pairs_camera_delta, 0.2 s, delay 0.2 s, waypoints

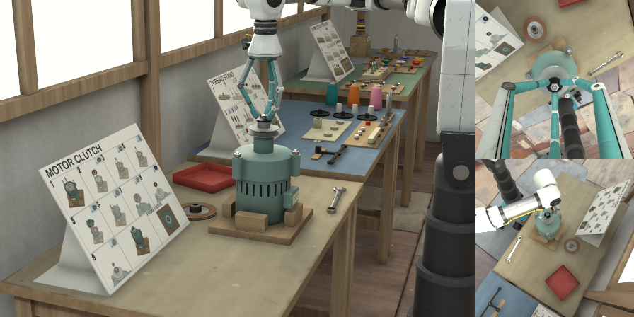R 67 -113 1709, 0 96 29, 99 -4 13, 27, tips 0 -19 199, 17 10 200, -17 10 200. Base. Camera 696, 1 -96 -29

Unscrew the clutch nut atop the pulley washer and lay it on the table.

position x=+0 y=+0 z=+0 rotation rx=-0.4 ry=+52.0 rz=+16.0 grip=-1 thumb thumb_x=+0 thumb_y=+1 thumb_z=+0 index index_x=+0 index_y=+0 index_z=+0 middle middle_x=+1 middle_y=+1 middle_z=+0 | base forward=+0 left=+1 turn_left=+0.0
